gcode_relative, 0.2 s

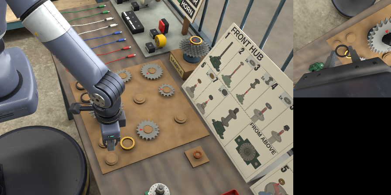R 336 -333 85, 0 0 -100, 19 98 0, 43. Base. Camera 213 -766 828, 30 56 -77, 92 -40 7

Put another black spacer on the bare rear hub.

G91 G1 X9.0 Y38.9 Z21.8 A0.0 B0.0 C0.0 S31.4
